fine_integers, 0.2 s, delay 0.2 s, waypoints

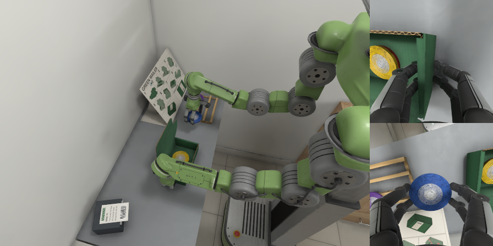R 534 -223 120, -1 -1 -100, 20 98 -1, 77, tips 19 -49 147, 18 44 146, -18 44 146, -18 -48 146. L 559 122 17, 0 -24 -97, 4 97 -24, 4, tips 18 10 146, 18 -11 146, -18 -11 147, -18 8 145. Base. Camera 366 562 1016, 17 -62 -77, -97 -26 -1
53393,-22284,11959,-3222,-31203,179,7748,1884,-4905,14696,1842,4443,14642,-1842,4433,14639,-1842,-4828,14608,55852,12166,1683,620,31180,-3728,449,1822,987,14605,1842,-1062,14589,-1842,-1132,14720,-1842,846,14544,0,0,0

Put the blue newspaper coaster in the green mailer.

54716,-7435,11347,-1431,-31370,34,6249,1859,-4045,14675,1842,2426,14427,-1842,2438,14422,-1842,-2413,14410,55854,12104,1697,617,31192,-3763,0,1825,-54,14167,1842,911,13609,-1842,977,13800,-1842,-1340,13348,41,-18,0
